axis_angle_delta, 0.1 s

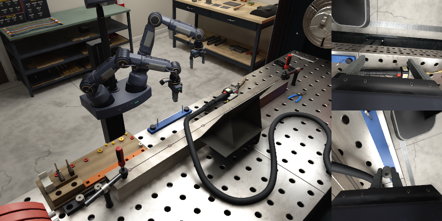R 414 193 1013, 0 0 -100, -97 26 0, 21. L 278 531 1099, 0 0 -100, 0 100 0, 110. Base. Camera 1516 -765 1988, -63 50 -59, 64 77 -2

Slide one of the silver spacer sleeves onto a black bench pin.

right position: 0.2 4.6 -0.5; rotation: 0.77 -0.64 0.01 0.3; gripper: 0.0
left position: 0.0 0.0 0.0; rotation: -0.96 0.05 -0.26 0.1
base: 0.0 0.0 0.0
